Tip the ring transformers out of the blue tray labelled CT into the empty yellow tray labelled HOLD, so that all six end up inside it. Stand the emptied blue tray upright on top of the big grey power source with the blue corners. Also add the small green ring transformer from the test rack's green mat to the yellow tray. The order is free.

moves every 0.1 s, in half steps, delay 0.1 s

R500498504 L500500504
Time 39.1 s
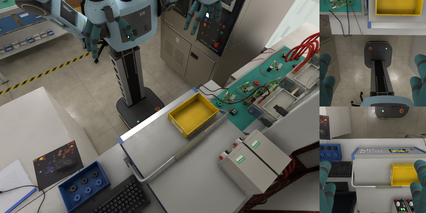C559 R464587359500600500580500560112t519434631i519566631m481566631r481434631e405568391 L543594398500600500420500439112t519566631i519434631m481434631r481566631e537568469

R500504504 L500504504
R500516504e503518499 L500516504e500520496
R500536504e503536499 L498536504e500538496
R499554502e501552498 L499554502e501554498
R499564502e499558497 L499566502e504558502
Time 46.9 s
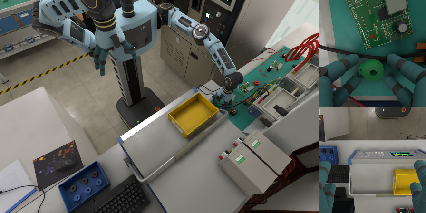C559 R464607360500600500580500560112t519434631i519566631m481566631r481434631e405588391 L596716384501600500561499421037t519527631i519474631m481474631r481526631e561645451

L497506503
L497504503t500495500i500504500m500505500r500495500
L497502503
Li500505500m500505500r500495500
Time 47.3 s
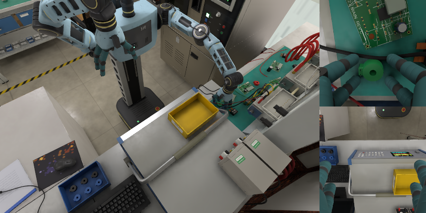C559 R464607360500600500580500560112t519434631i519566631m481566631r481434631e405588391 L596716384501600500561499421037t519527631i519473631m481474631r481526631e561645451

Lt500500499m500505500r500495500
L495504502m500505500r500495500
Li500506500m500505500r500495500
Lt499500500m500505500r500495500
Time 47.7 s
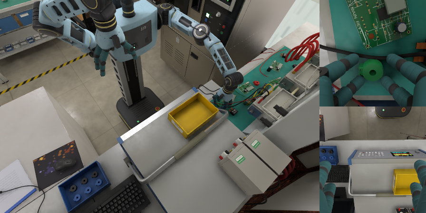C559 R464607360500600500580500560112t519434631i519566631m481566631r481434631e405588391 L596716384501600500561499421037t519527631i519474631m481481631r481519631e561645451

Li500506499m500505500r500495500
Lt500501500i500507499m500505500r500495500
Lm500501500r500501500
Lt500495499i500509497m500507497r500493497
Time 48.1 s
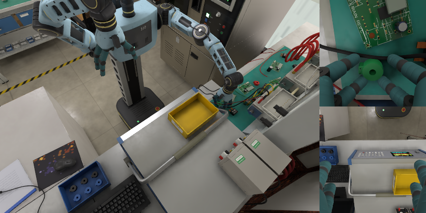C559 R464607360500600500580500560112t519434631i519566631m481566631r481434631e405588391 L596716384501600500561500421037t519528631i519475632m481485632r481515631e561645451

Lt500490498i500516495m500514494r500486494
Lt500485497i500522492m500520491r500480491
Li500516494
Lt500490498i500512496m500513494r500486494
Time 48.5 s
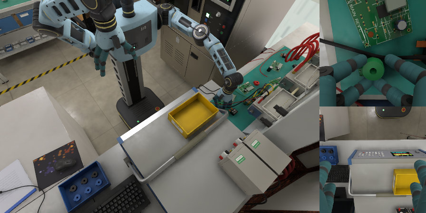C559 R464607359500600500580500560112t519434631i519566631m481566631r481434631e405588391 L596716383501600500561499421018t519522629i519487628m481494628r481507628e561645450

Lt499492498i500510497m500513494r500485494
Li500510497
Lt499493498i500510496m500514493r500484493
L498500504500500500500t500492498i500511496m500515493
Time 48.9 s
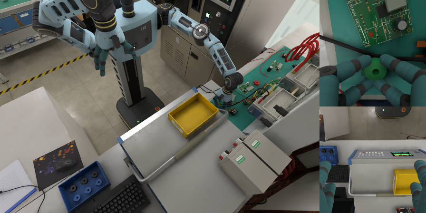C559 R464607360500600500580500560112t519434631i519566631m481566631r481434631e404588391 L596716383501600500561499421010t519517629i519491628m481495629r481507629e561645451

Lr500484492
L498498504
Lt499492498i500511495m500516492r500483492
Li500512495
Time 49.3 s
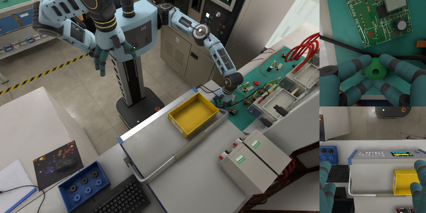C559 R464607359500600500580500560112t519434631i519566631m481566631r481434631e404588391 L596716383501600500561499421009t520516629i519491628m481495629r481506630e561645451

hold
Lm500517492r500482491
L500496504
L499488506
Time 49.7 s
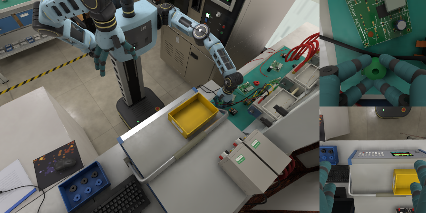C559 R464607359500600500580500560112t519434631i519566631m481566631r481434631e404588391 L596716383501600500561499421009t520516629i519491629m481495630r481507630e561645451

L501470507
L503448508i500511495m500515492r500482492
L503422508500504500500t499495499i500508497m500512494r500486494
L501400507498510499500
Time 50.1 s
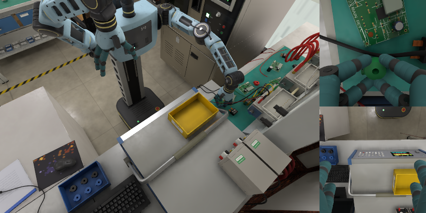C559 R464607359500600500580500560112t519434631i519566631m481566631r481434631e404588391 L596713384501600500561499421009t520516629i519491629m481496630r481507631e562643452

L496384505497524497500
L489376499496536494500t499493498i500511496m500515493r500483492
L483372494495550491500t499491497i500513495m500517492r500482491
L474374490495560491500t499490496i500515493m500519490r500480489
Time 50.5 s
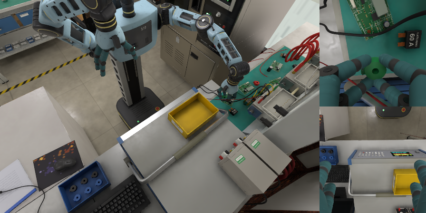C559 R464607359500600500580500560112t519434631i519566631m481566631r481434631e404588391 L596697384503600498553497415009t520516630i519490629m481495631r481507631e564633455

L465380484494568489500t499490496r500479489
L454390476494570489500
L438406467492572488500
L423424456492572488500
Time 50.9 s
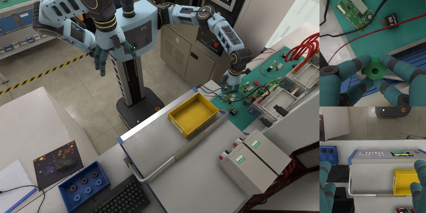C559 R464607359500600500580500560112t519434631i519566631m481566631r481434631e404588391 L592678381507600494521492403008t520515630i519491629m481496631r481506631e563624458

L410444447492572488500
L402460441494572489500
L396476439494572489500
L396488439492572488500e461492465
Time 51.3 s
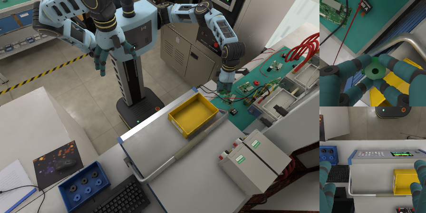C559 R464607359500600500580500560112t519434631i519566631m481566631r481434631e405588391 L579667373510599487482489402008t520515630i519491629m481496631r481506631e559619456

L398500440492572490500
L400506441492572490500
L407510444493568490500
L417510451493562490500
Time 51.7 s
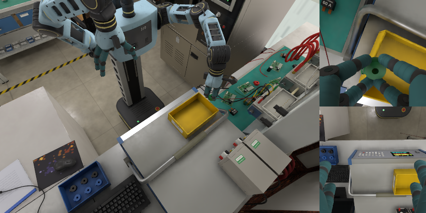C559 R464607359500600500580500560112t519434631i519566631m481566631r481434631e405588391 L564666363510597480445488417008t520515630i519491629m481496631r481506631e553618451

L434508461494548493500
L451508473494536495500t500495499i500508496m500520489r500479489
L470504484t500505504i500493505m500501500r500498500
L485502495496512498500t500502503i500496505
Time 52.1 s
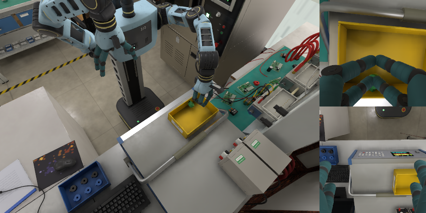C559 R464607359500600500580500560112t519434631i519566631m481566631r481434631e405588391 L552668355507596475423489437000t519510628i519498626m481496631r481506631e548620446

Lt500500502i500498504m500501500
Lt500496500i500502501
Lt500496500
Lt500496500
